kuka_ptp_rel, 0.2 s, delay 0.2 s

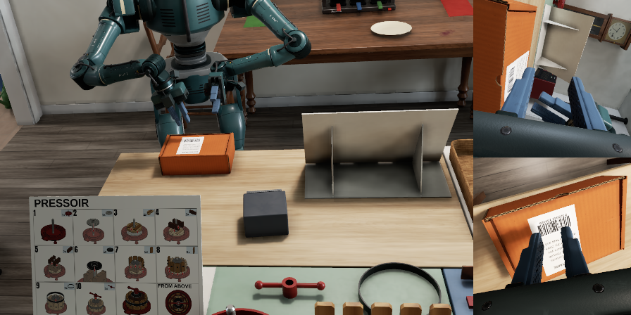R joints 57 31 -61 100 69 -86 73, 471 -68 142, 8 30 -95, 22 92 31, 22. L joints 60 31 -116 126 -37 -91 15, 412 46 153, 96 -23 -15, 15 -4 99, 40. Torso joints 423. Base. Camera 2182 -54 1021, -85 7 -52, 14 98 -9

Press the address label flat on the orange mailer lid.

R: PTP_REL {A1 1.43, A2 0.28, A3 0.58, A4 0.71, A5 1.39, A6 -1.92, A7 0.81}
R: GRIP(50.4)
L: PTP_REL {A1 0.04, A2 0.02, A3 0.03, A4 -0.01, A5 0.07, A6 0.07, A7 0.02}
